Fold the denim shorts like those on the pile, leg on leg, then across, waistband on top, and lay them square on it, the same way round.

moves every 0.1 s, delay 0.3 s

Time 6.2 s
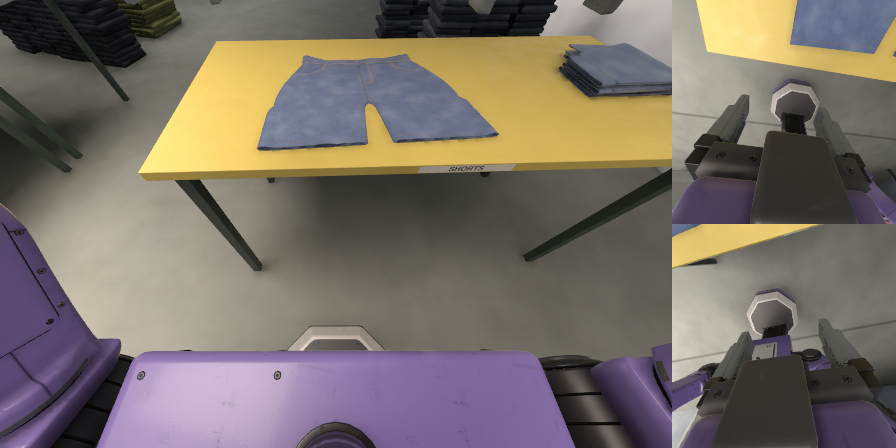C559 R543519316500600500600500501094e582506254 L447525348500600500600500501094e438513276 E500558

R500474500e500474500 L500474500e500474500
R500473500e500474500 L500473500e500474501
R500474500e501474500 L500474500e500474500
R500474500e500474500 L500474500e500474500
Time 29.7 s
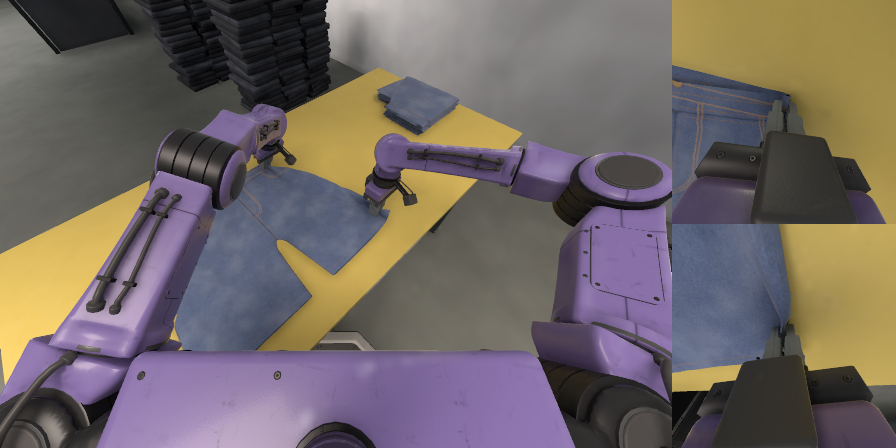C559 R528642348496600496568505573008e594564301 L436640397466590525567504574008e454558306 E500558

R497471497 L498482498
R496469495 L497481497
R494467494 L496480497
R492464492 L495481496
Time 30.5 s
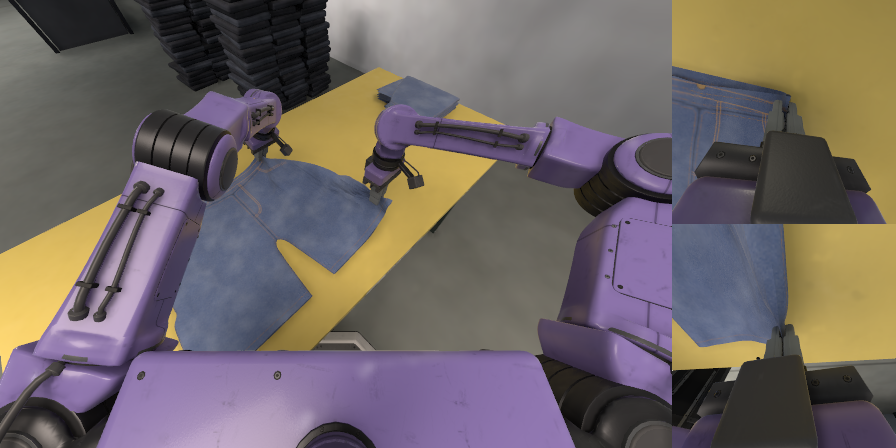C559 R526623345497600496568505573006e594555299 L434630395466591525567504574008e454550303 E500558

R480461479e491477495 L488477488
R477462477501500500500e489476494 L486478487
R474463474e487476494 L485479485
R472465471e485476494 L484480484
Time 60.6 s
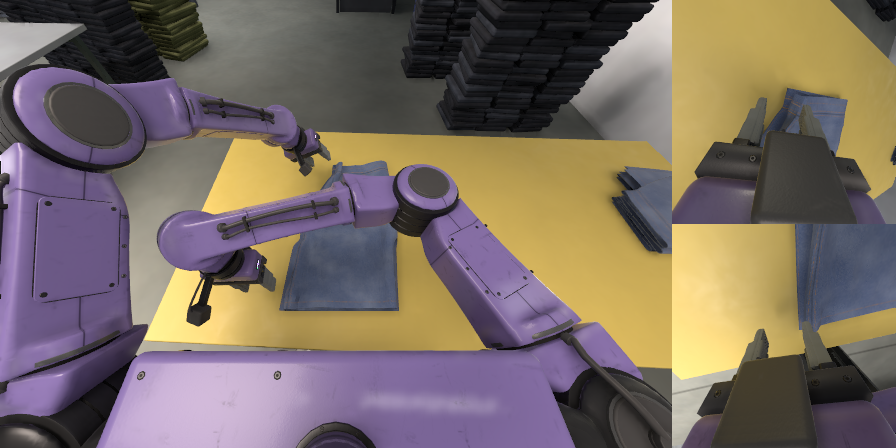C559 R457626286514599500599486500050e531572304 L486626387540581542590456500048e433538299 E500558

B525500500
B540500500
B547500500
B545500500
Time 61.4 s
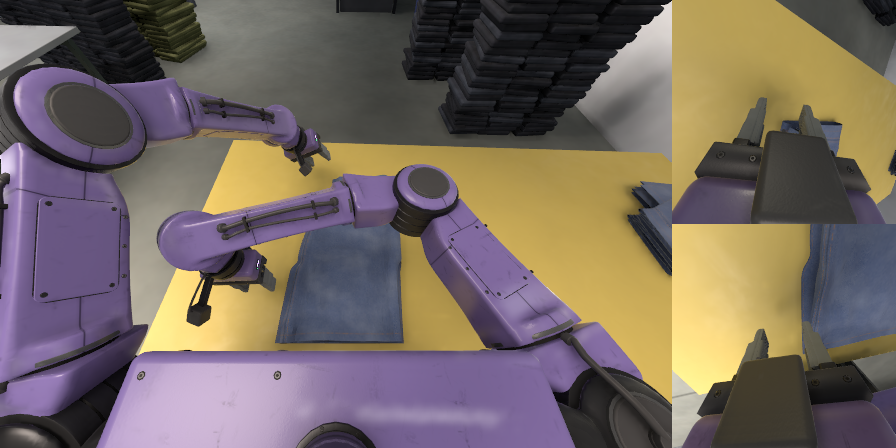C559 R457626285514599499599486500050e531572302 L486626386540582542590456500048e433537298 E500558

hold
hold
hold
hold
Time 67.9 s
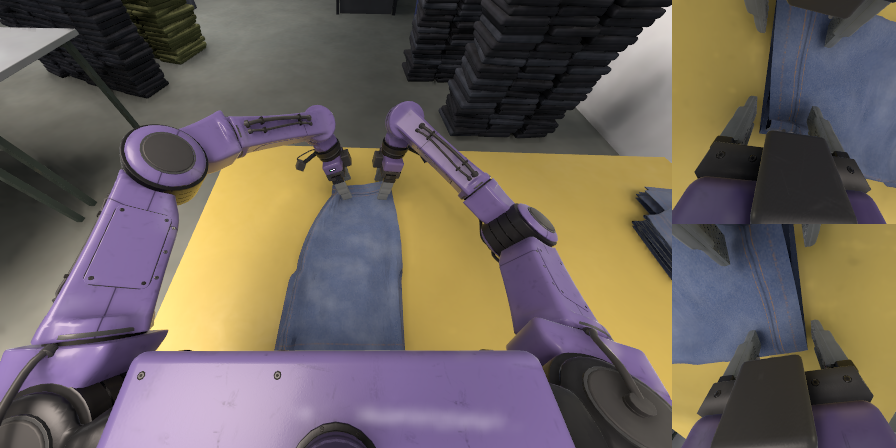C559 R533638366490599491500510600074e585596302 L507637366537592491500490400073e439559307 E500558

hold
R500501500
hold
hold
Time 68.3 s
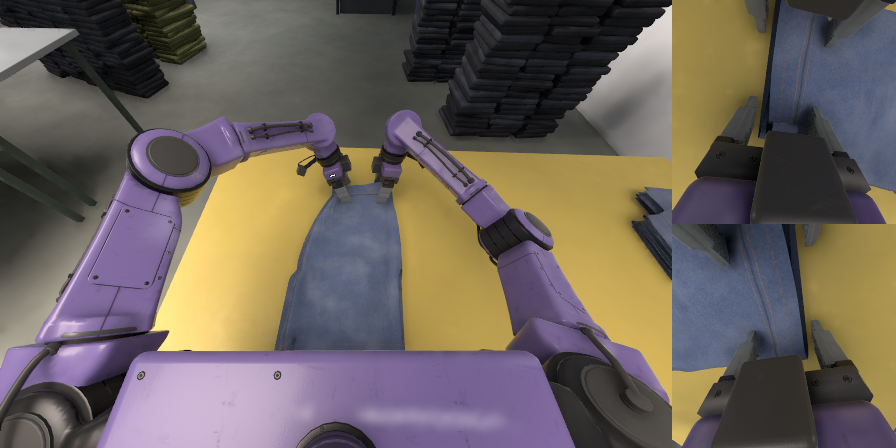C559 R533642366490599491500509600074e585598301 L507641366537592492500492400073e439560308 E500558

R500501500 L500502500
R500502499500500500493 L500502499499500500494
R500502498 L500503498
R500502497499500500486 L500503497499500500493
R500502497498500500500 L500503495498500500500
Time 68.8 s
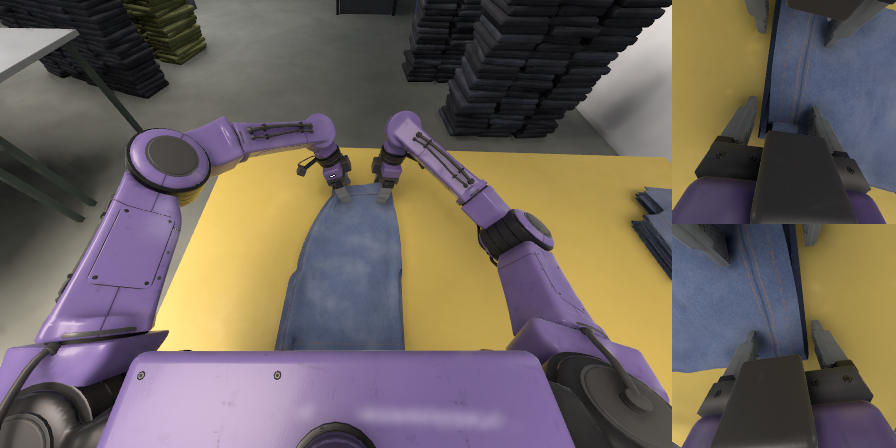C559 R533642366490599492500508600074e585598302 L507641366537592493500492400071e439560308 E500558

R500502496498500500490 L500502494498500500490
R500502495498500500490 L500502494497500500490
R500502495498500500493 L500502494497500500493
R500502495498500500500 L501502494
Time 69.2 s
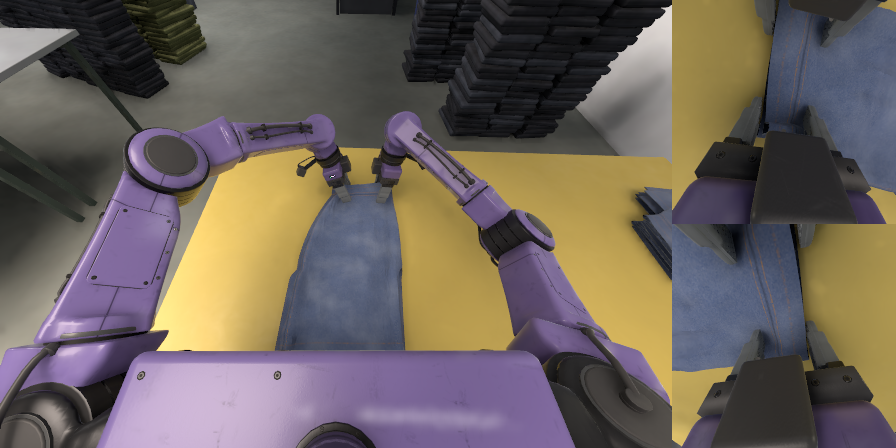C559 R533642365490599491500509600052e585598301 L507641365538592492500492400052e438560308 E500558

R500502495497500500492 L501502494497500500491
R500502495497500500500 L501503494497500500490
R501502495497500500492 L500502495496500500492
R501502496497500500500 L500503494496501501500
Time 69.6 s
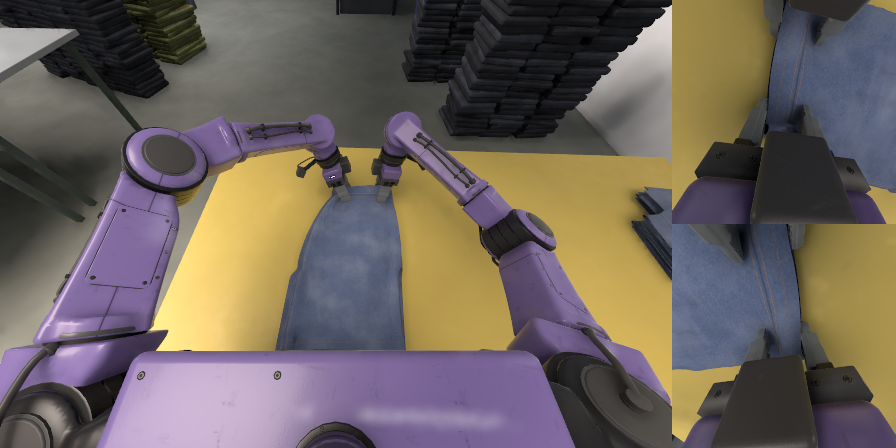C559 R533642364490599489500511599046e586598301 L507641364538592490500490401046e438560308 E500558

R501502496496500500494 L500502494496501501493
R501502496496500500500 L500503494495501500500
R501502496495500500492 L500503495495500500492
R501502497495500500500 L500503496494500500500
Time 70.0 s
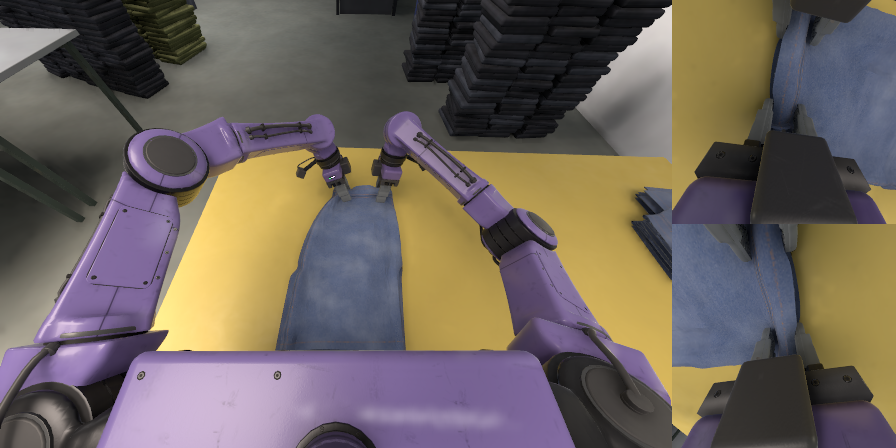C559 R533642362490598486500514599031e586597302 L507641363538592487500486401032e438560308 E500558

R501503497494500500490 L500503496493500501490
R501503497492500500490e491499504 L500503496492500501490
R501503497491500500493 L500503496491500500491
R501503498493500500493 L500503497493500500491
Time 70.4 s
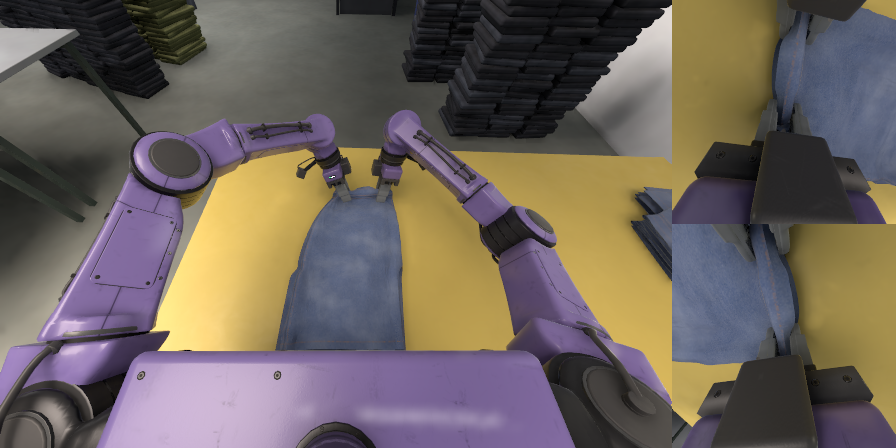C559 R533641361489597480500520598015e585596302 L507641361538591481500480402018e439562308 E500558

R501503500497500499494 L500503499496501500494
R502503500499500499495 L500503499499501501494
R502503500500500499495 L500503499500500501494
hold
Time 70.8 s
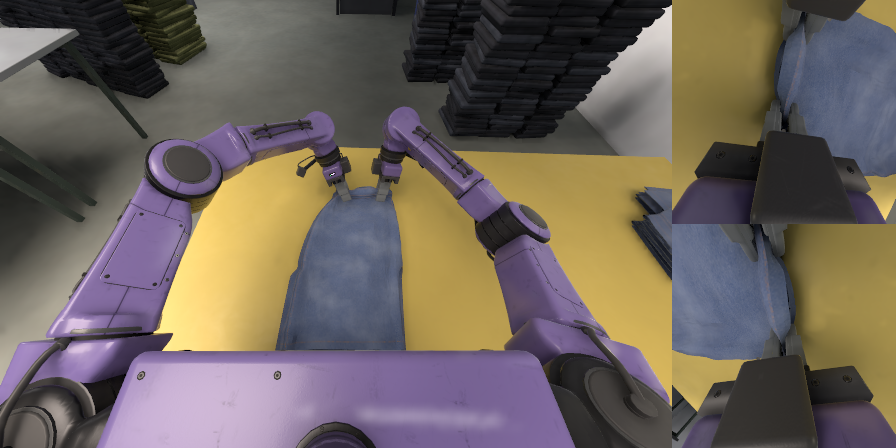C559 R533641360489595471500529596010e582595304 L507640360538589474500471404012e441565309 E500558

hold
hold
hold
hold
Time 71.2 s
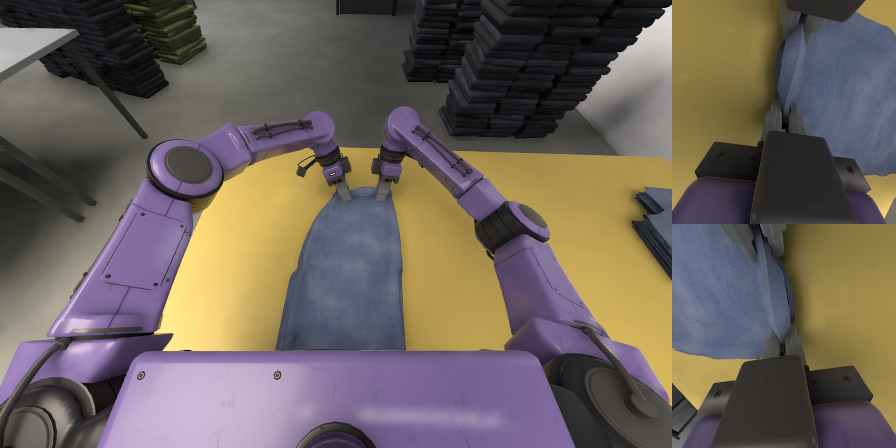C559 R533641360489595471500529596010e582595304 L507640360538589474500471404012e442565309 E500558

R502496498502500499500 L499497498501500501500
R502488497504500499500 L499489497503500501500
R501479495506500500500 L500480495506500500500
R500472494507500500500e517492495 L500474494508500500500
R500469491509501500500e520494493 L499471492510500500500
R500469489511500500500 L499471490511501500500
R500471487513500500500 L499471488513500500500e479464487
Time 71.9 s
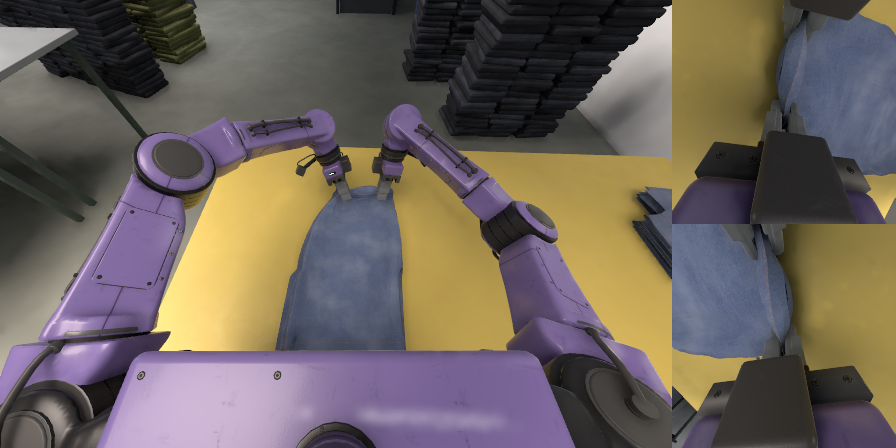C559 R533638358490596475500525597010e585593303 L507637358537590476500474403012e439561307 E500558

R500470487514500500500 L500470486514500500500
R501472485515500500500 L500472484515500500500
R500475484516500500500 L500475483515501500500
R500478482515500500500e521501486 L499478482515501500500
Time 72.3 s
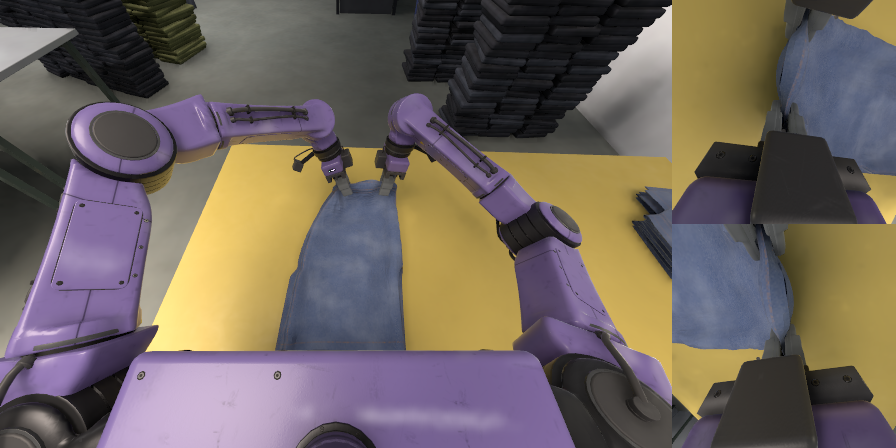C559 R533627355490599487500513599010e592591300 L507628356537592488500487401011e433548304 E500558

R500479482515500500500 L500479482515500500500
R500480482514500500500 L499480482515500500500
R500481481514500500500 L500482481514500500500
R500483481513500500500 L500483481513500500500
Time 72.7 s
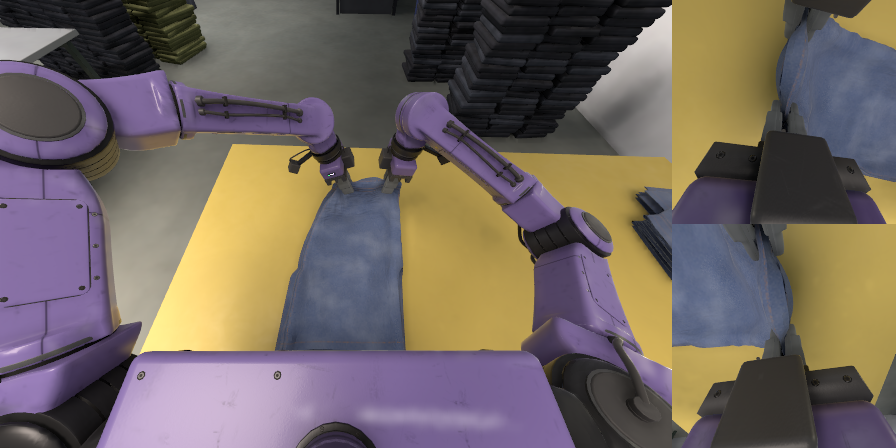C559 R533619350490599506501494600009e600590296 L507619350538593505500506400011e427536297 E500558

R500485481512500500500 L500485481512500500500
R501488483510500499500 L500487483510500500500
R500490486509500500500 L499490486509500500500
R500493491 L499493491
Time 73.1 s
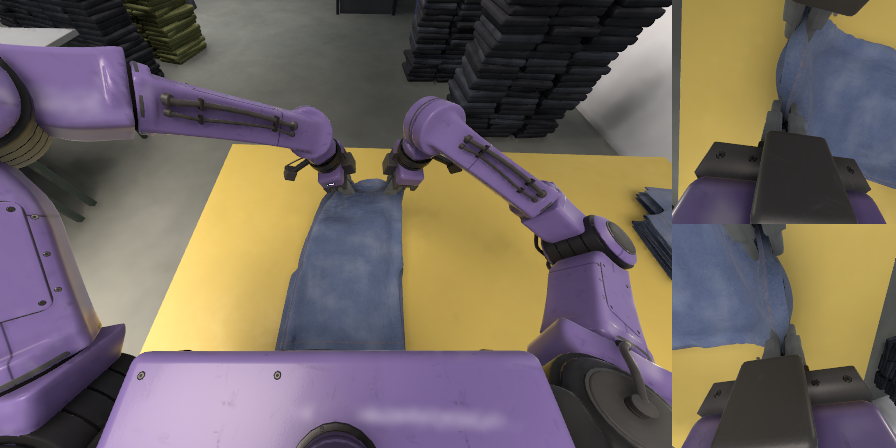C559 R533612344489597523501477597009e606589292 L507612344538590521500523403011e426524288 E500558

hold
hold
hold
B499500500
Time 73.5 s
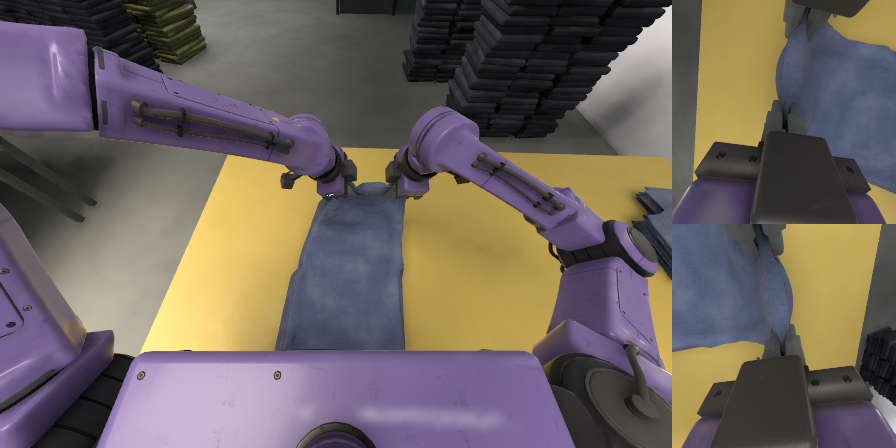C559 R533608339489594534501466594009e610588289 L507608339538587531500534406011e429516280 E500558

B492500500
B479500500
B464500500
B451500499
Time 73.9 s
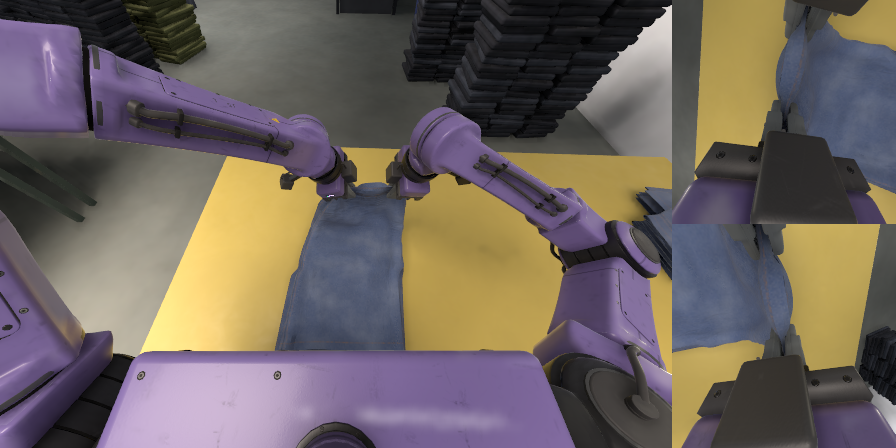C559 R533608338489594534501466594009e610588288 L507608338538587531500534406011e429516279 E500558

B443500499
B438500499
B438500500
B442500500
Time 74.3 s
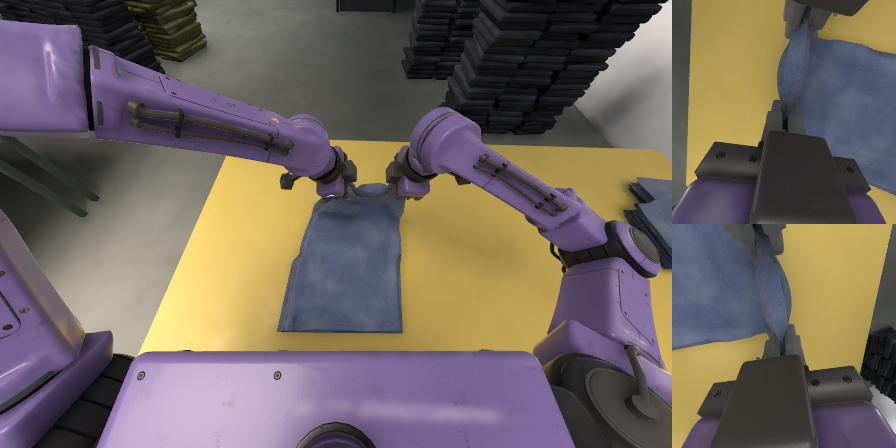C559 R533608338489594533501466594009e610588288 L507608338538587531500533406011e428516279 E500558

B451500500
B464500499
B478500500
hold
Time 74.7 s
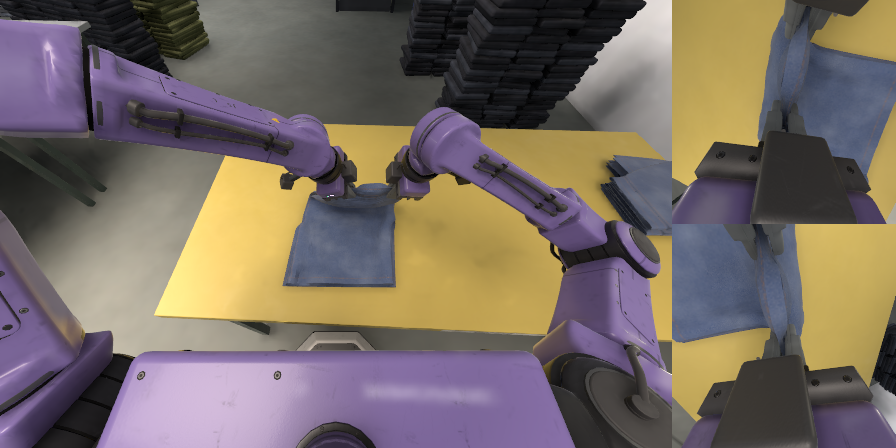C559 R533608338489593534501466594009e610588286 L507608338538587531500534406011e429516277 E500558

hold
hold
hold
hold
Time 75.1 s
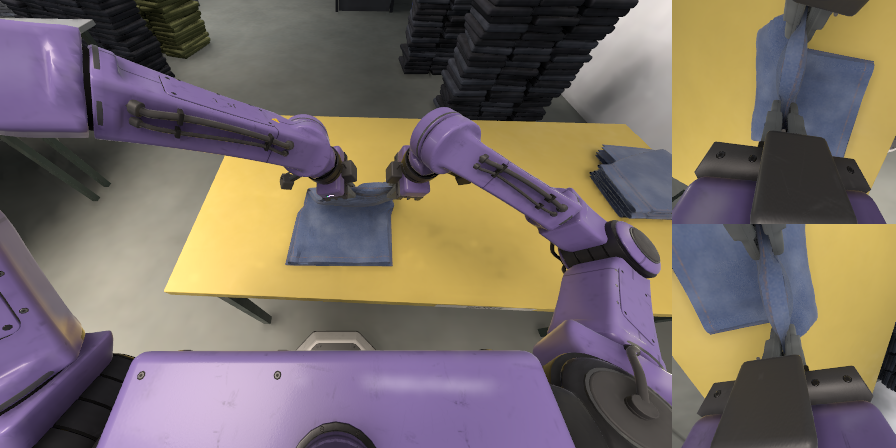C559 R533608339489593534501466594009e610588289 L507608339538587532500534406011e429516280 E500558

hold
hold
hold
hold
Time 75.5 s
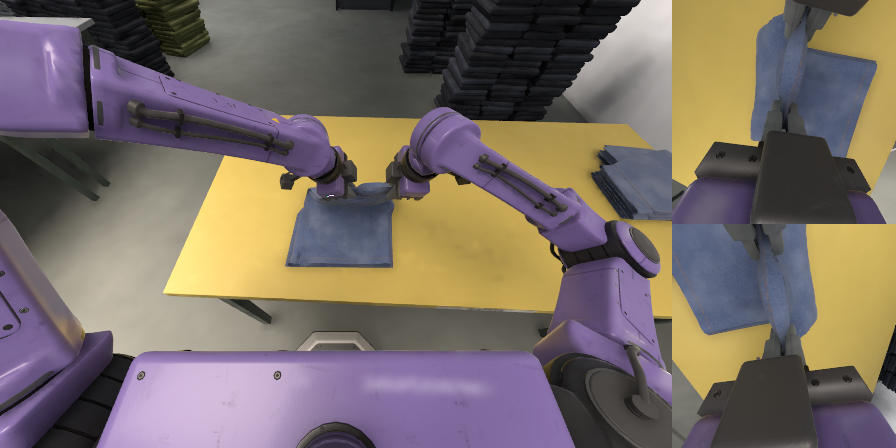C559 R533608338489594534501466594009e610588289 L507608338538587531500534406011e428516279 E500558

hold
R500499500 L500499500
R500499502 L500500502 B498500500
R500499504 L500500505 B496500500
